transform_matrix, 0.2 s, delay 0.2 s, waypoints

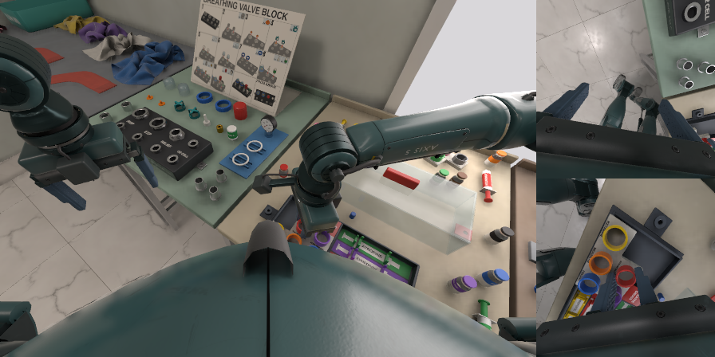R 304 -73 908, 1 1 -100, 98 18 1, 29. L 325 269 998, -1 1 -100, 41 -91 -1, 110. Base. Head 0 52. Camera 104 0 1315, 62 0 -79, 0 -100 0
right matrix: -0.176 0.984 0.006 0.304 0.984 0.176 0.013 -0.073 0.012 0.008 -1.000 0.908; gripper: 0.029
left matrix: 0.912 0.409 -0.009 0.325 0.409 -0.912 0.005 0.269 -0.006 -0.008 -1.000 0.998; gripper: 0.110
base: 0.000 0.000 0.000
head: 0.000 0.907

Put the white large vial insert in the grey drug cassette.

right matrix: -0.186 0.983 0.006 0.307 0.983 0.186 0.013 -0.074 0.012 0.008 -1.000 0.903; gripper: 0.019
left matrix: 0.917 0.399 -0.008 0.325 0.399 -0.917 -0.001 0.269 -0.008 -0.003 -1.000 0.998
head: 0.000 0.905
